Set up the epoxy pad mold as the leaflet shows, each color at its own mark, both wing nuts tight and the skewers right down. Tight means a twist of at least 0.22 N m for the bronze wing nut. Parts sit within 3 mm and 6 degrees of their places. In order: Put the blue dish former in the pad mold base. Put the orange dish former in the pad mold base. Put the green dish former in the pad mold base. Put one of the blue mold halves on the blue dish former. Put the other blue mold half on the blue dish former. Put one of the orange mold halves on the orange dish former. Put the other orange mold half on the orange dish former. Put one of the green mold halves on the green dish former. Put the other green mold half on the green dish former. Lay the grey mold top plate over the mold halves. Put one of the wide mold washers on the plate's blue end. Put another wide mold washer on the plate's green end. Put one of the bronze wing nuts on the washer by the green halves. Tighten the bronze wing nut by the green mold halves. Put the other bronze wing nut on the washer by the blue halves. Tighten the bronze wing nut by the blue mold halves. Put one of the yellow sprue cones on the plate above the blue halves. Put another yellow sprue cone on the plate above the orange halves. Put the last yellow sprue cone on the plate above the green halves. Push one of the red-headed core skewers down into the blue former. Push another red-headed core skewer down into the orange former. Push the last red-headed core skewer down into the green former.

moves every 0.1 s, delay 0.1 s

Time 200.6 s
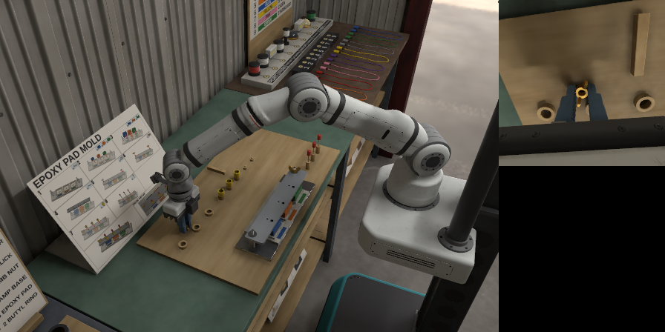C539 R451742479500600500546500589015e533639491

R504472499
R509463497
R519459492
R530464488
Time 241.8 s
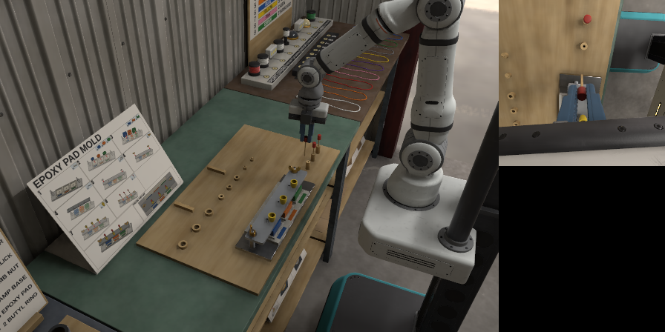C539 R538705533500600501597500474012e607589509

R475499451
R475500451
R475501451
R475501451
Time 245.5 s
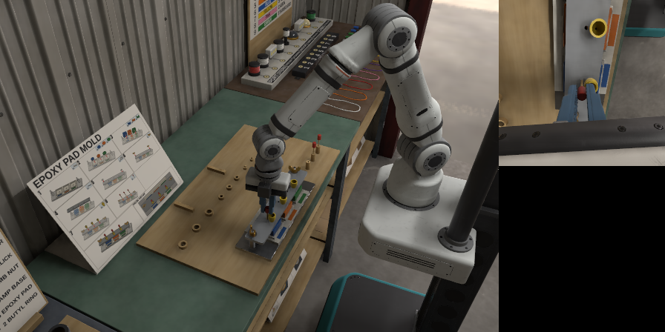C539 R511721476500600500596500473012e576598493

hold
R500500500
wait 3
R500500500500500500514
R500500500500500500509
hold
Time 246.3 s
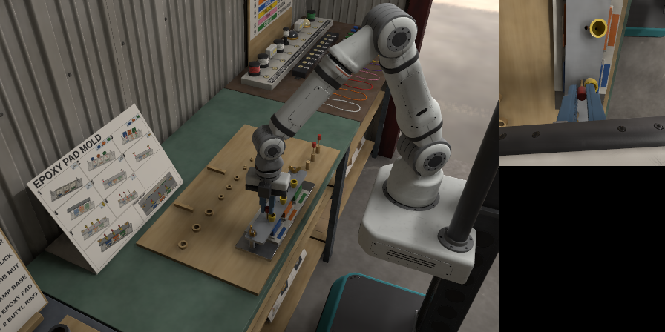C539 R511721476500600500596500472017e576598493

hold
hold
hold
R500494500
R501487502
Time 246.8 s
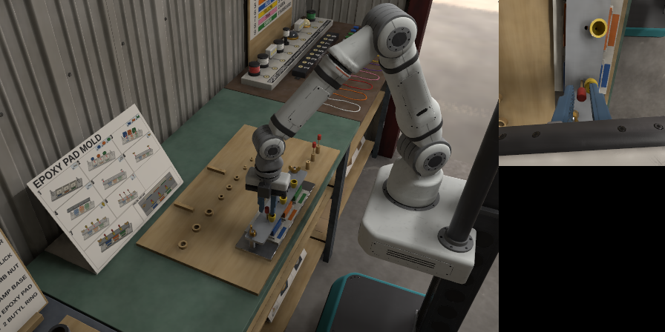C539 R511720476500600500596500472021e576598493

R507483514
R514483528
R520488540
R523494545500499500506
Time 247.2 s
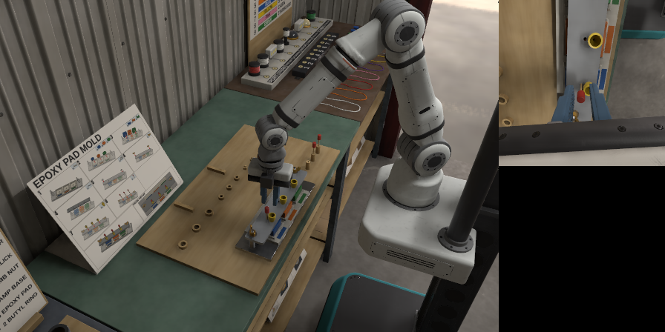C539 R514714484500600500596500472021e584594498

R524499548
R524500549
R524500549
R524500548
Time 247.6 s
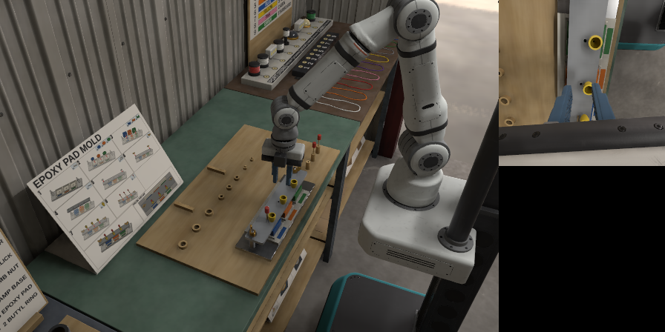C539 R525714506500600499596500473027e593591505

R524500548
R524500549
R523500549
R523500549501499500500
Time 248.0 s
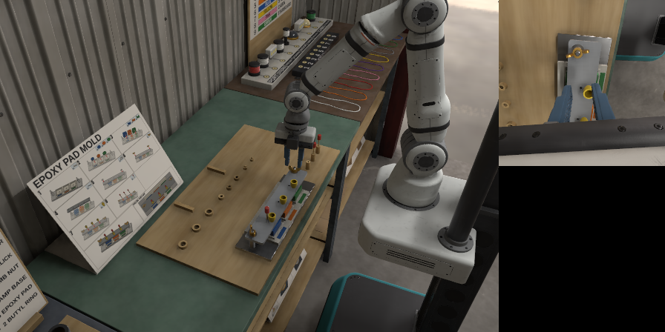C539 R534714524500600499596500473027e599590510

R524500549
R524500549
R524502549
R523504548
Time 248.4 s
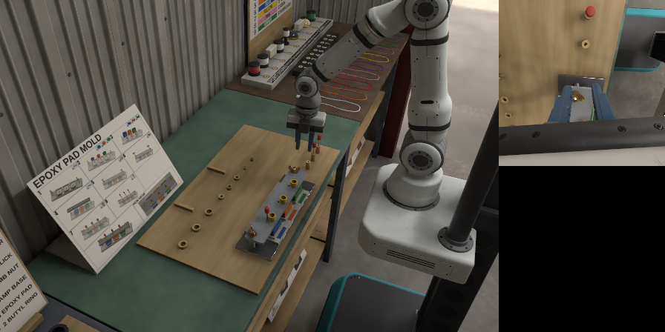C539 R544714547500600499597500474027e602590514

R520508543
R517512535
R510514523
R505513511
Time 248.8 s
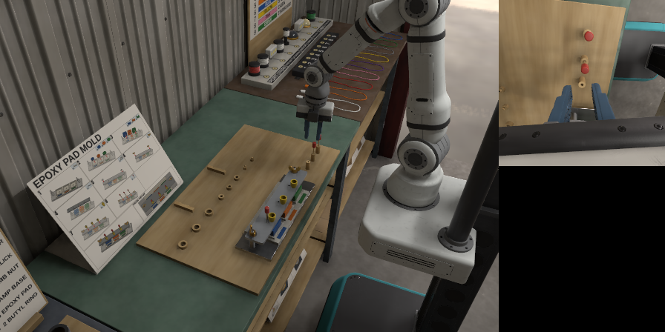C539 R551717560500600500597500474027e599591521

R501508503
hold
hold
hold
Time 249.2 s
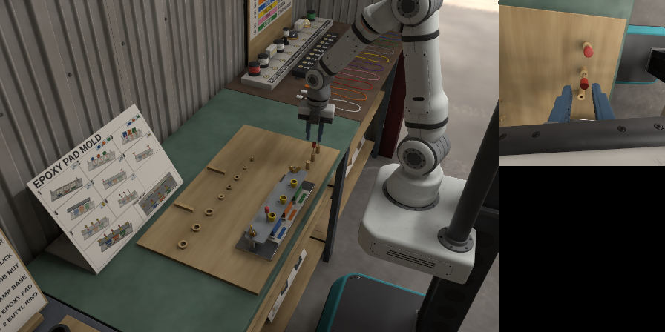C539 R552720562500600500597500474027e598592522

R502504500
R503509499
R503514499
R502515500
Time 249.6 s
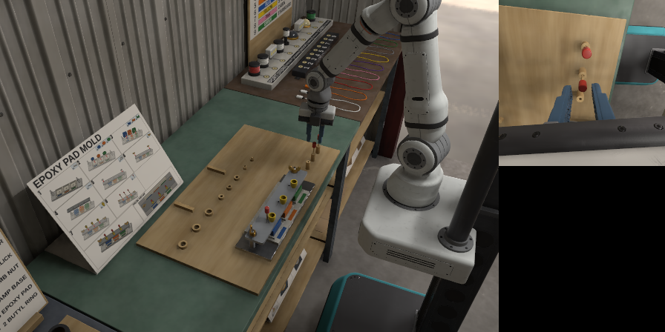C539 R552724562500600500597500474027e596592524

R501513500
R500508500
hold
hold
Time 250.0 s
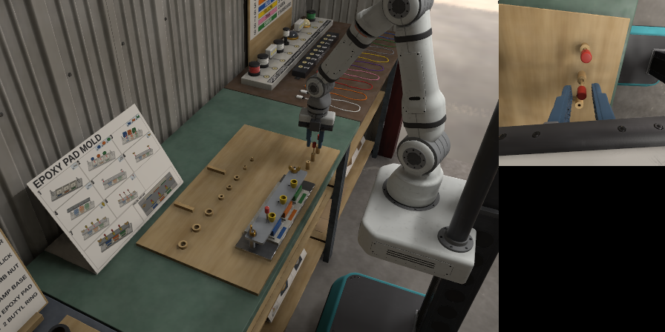C539 R552727562500600500597500474027e594593526

R500500500500500500482
hold
hold
hold
hold
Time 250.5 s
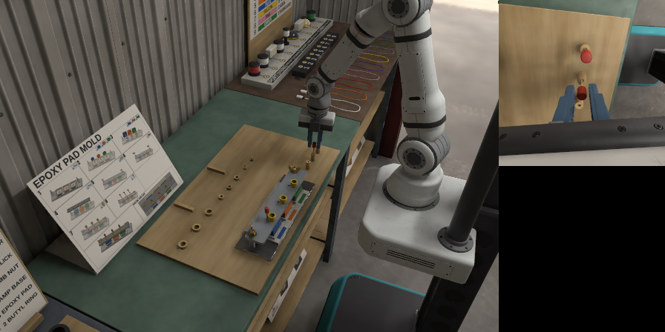C539 R552727562500600500597500474013e594593526

hold
hold
R500500500500500500496
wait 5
R500492500
R500483500
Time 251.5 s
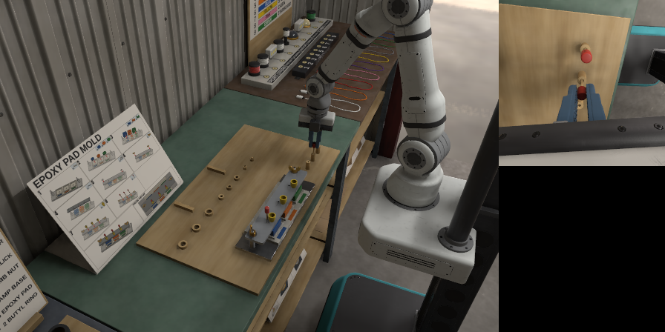C539 R552727562500600500597500474012e594593526

R500469498
R498459494
R491457483
R484464470
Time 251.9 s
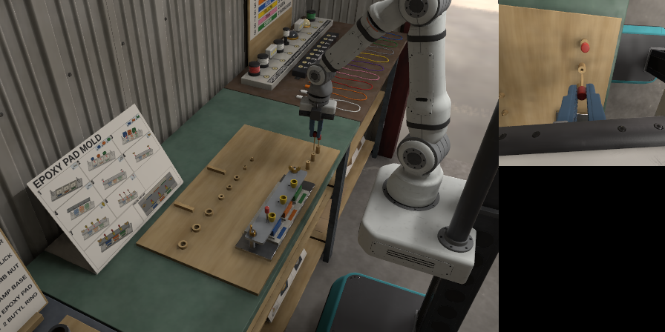C539 R551711559500600501597500474012e604589516

R479477459
R476488453
R474496450
R474500450
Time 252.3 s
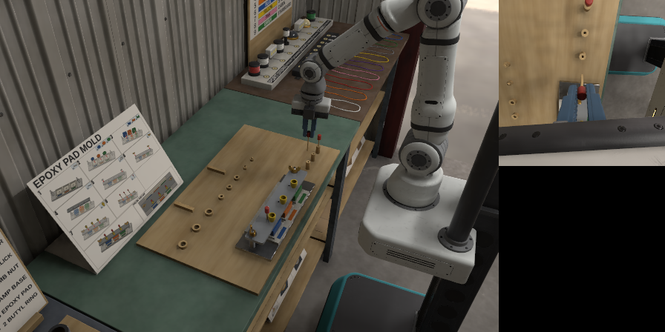C539 R542705540501600501597500474012e608588510

R474501450
R474501450499501501500
R474501449
R474501449
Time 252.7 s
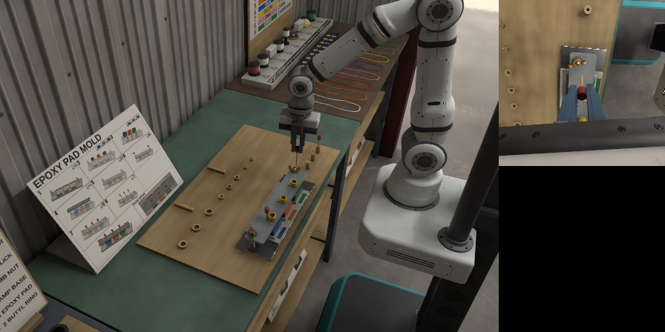C539 R530705517500600501596500473012e604589507

R474501449
R475503451
R478507456499501500500
R482511465
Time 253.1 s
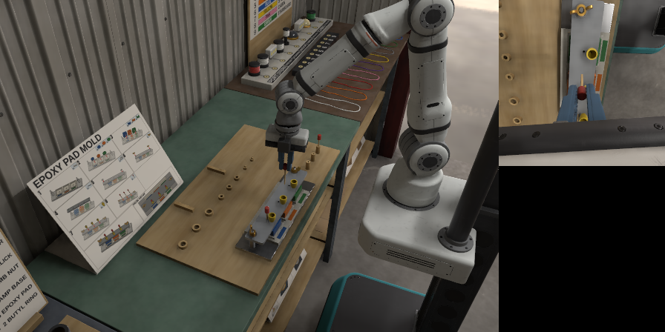C539 R522706500500600501596500473012e595591503

R489514480
R496514492
R499509499500500500500
hold
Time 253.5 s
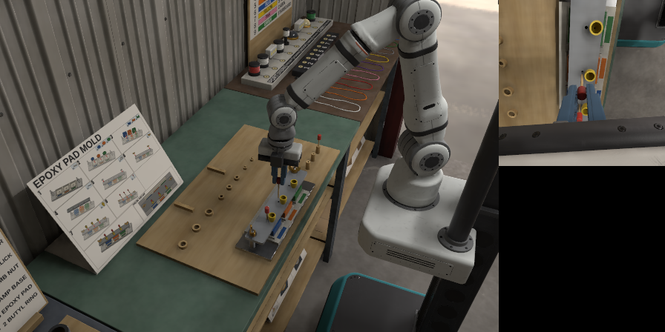C539 R519711494500600500596500472012e590592501

hold
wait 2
R501502500
R501504499
R501506499
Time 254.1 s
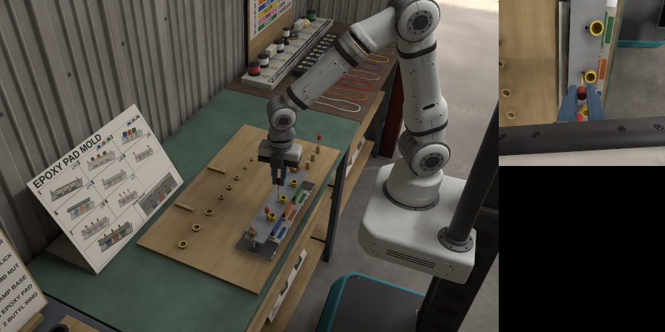C539 R519712494500600500596500473012e589592501

R501506500
R501506500
R501505500
R500505500
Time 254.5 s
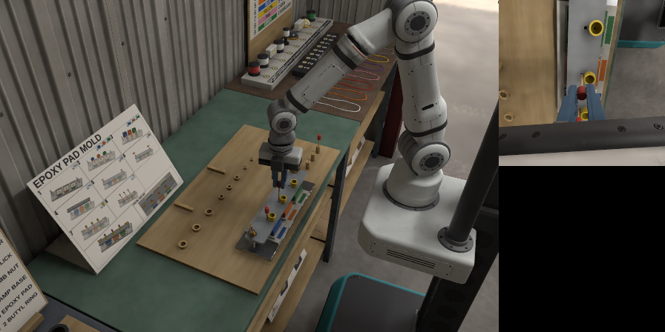C539 R519714494500600500596500473012e588593501

R500506500
R500506500
R500506500
R500505500
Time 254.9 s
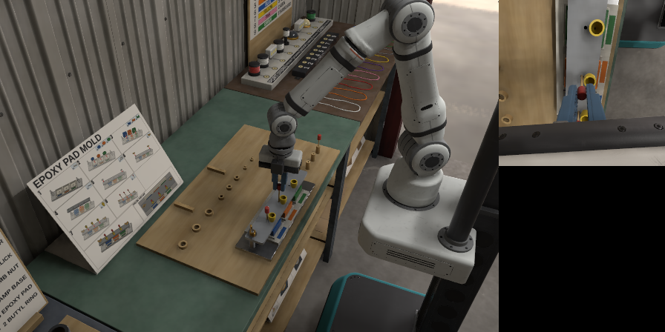C539 R519716494500600500596500473012e586594501

R500505501
R500505500
R500506500
R500506500
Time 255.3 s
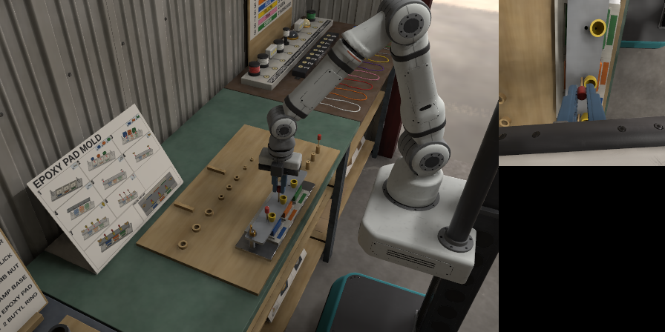C539 R519719494500600500596500473012e584594501

R500506501
R500505500
R500503500
hold
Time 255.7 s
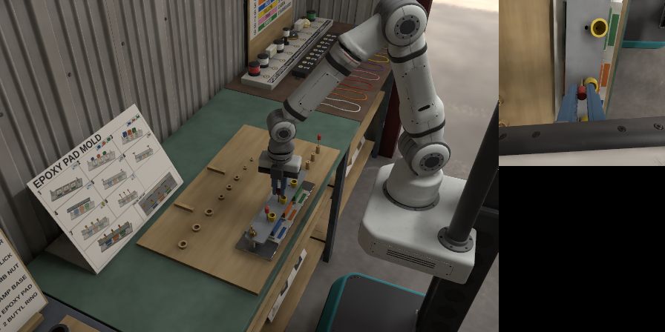C539 R519721494500600500596500473012e583595501

hold
R501501500500500500515
R501501500500500500509
hold
hold
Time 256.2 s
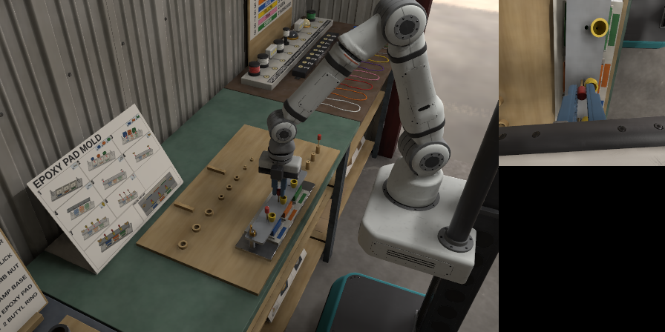C539 R519721494500600500596500473021e583595501

hold
hold
R500492500
R501485503
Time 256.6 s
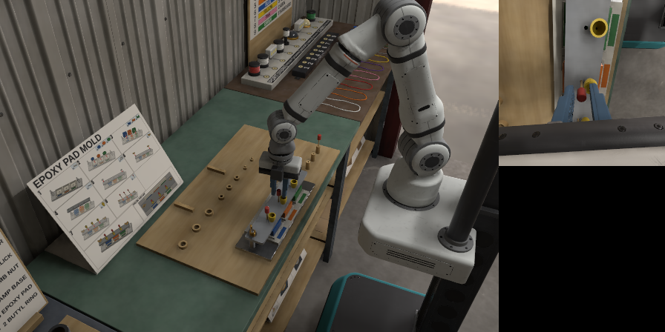C539 R519720494500600500596500473021e583594501

R507482515
R514484529
R520489541
R523495547500501500506
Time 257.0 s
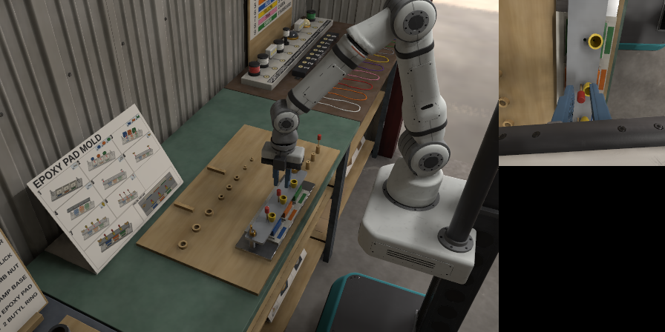C539 R523714502500600500596500473021e592592504

R525499550
R525500551
R525500551
R525500551501501500500
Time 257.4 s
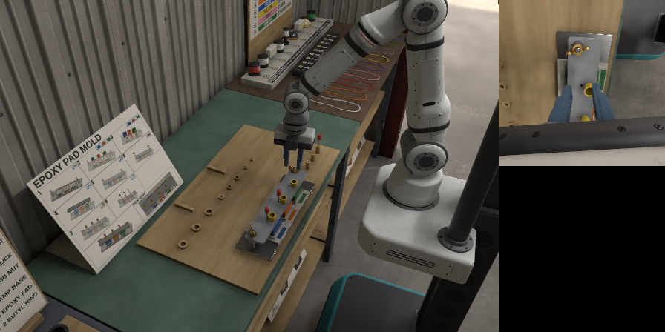C539 R534714526500600499596500472027e599590510

R525500551
R525500551
R524500551
R524500551500501499500
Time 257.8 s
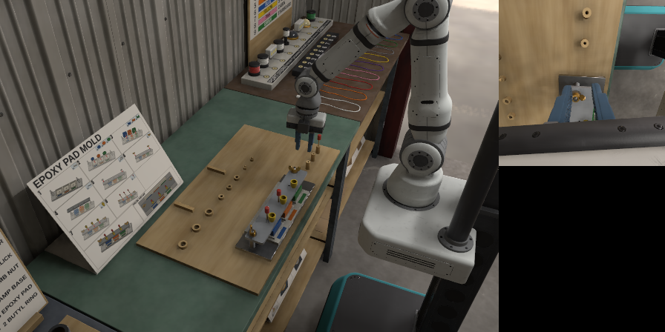C539 R543714544500600500596500471027e602590514

R525501551
R524504550501501500500
R522509545
R518513537
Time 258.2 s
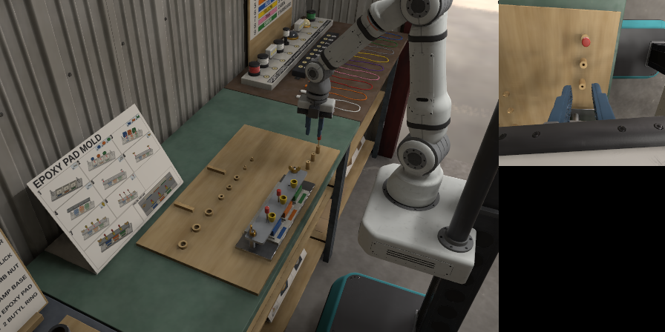C539 R553715564499600499595500469027e602591522

R511514524
R505513512
hold
R500503501
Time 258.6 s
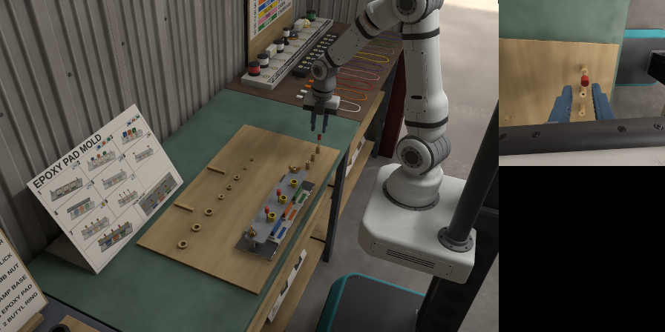C539 R557720573500600500595500470027e599592527

R500500500
hold
R500500500
R501503500
R502506499
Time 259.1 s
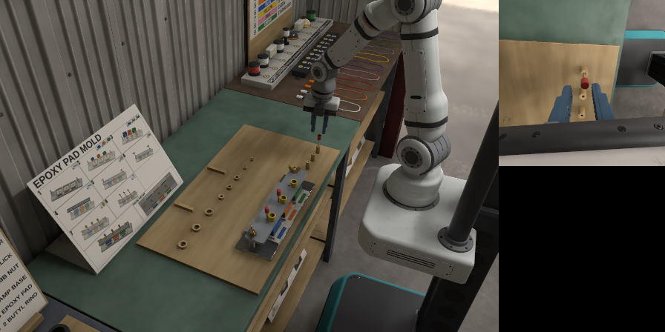C539 R557720573500600500595500470027e599593527

R503509499
R503512499
R502512500
R501511500
